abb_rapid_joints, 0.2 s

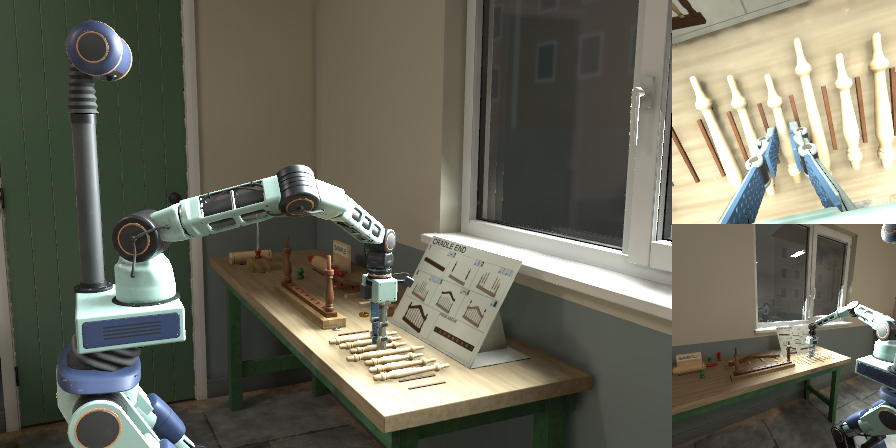R joints 28 71 52 76 122 -61 32, 629 9 26, 0 0 -100, 1 -100 0, 17. Torso joints 326. Base. Camera -91 -1441 592, 38 92 -15, 93 -38 0
MoveAbsJ [27.7,70.6,51.7,76.0,122.1,-61.0,32.3], vmax, fine, tool0;
g_MoveTo 17.2;
Set_torso [325.5];
Set_base [0.0,0.0,0.0];

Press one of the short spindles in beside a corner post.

MoveAbsJ [28.2,69.8,51.9,77.0,122.1,-60.5,32.6], vmax, fine, tool0;
g_MoveTo 0.0;
Set_base [0.0,-0.1,0.0];
